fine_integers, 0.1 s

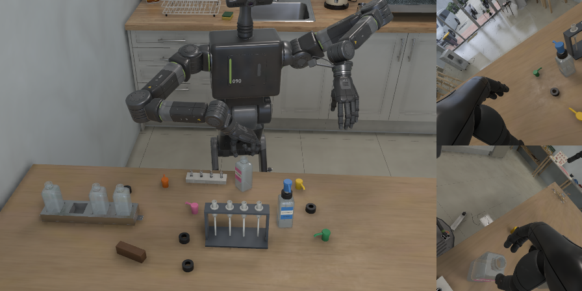R 380 -48 1037, 0 0 -100, -18 98 0, 46, tips 15 16 125, 24 77 126, 6 77 125, -10 40 66, -22 40 59. L 407 277 1186, 0 0 -100, -100 0 0, 96, tips 15 12 123, 21 -106 124, 4 -106 125, -13 -107 122, -28 -104 102. Base. Camera 1713 -220 2014, -82 5 -57, 7 100 -2
37980,-4833,103657,2853,-31235,31,4603,1494,1621,12454,2400,7725,12562,626,7723,12541,-1009,4027,6601,-2169,3953,5907,40741,27681,118638,22212,-22186,16,9600,1503,1198,12309,2111,-10565,12424,402,-10618,12530,-1256,-10691,12154,-2815,-10436,10223,0,0,0

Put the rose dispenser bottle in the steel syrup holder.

37984,-4798,103418,2852,-31233,36,4395,1486,1877,12454,2399,7427,12561,626,7468,12541,-1010,4029,6614,-2173,3967,5903,40749,27684,118634,22209,-22184,20,9600,1501,1197,12309,2112,-10564,12424,402,-10618,12530,-1257,-10691,12154,-2816,-10435,10223,-2,-14,1
